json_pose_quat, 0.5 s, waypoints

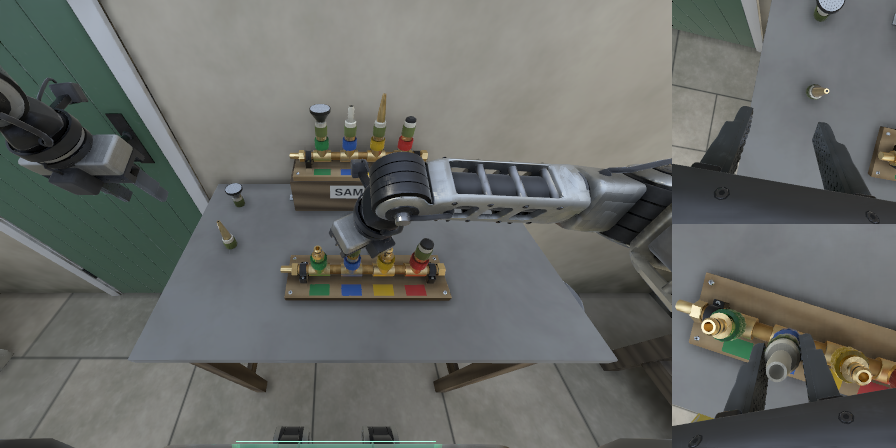R 379 -35 131, 30 17 -94, 50 -87 0, 28. L 425 340 222, 34 0 -94, 0 -100 0, 54. Base. Head 0 49. Camera 118 0 495, 66 0 -75, 0 -100 0
{"right": {"position": [0.379, -0.035, 0.131], "rotation": [0.043, -0.952, -0.253, -0.168], "gripper": 0.028}, "left": {"position": [0.425, 0.340, 0.222], "rotation": [0.001, 0.985, -0.002, 0.174], "gripper": 0.054}, "base": [0.000, 0.000, 0.000], "head": [0.000, 0.855]}

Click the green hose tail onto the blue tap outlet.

{"right": {"position": [0.381, -0.034, 0.109], "rotation": [0.043, -0.952, -0.253, -0.167], "gripper": 0.000}, "head": [-0.001, 0.854]}
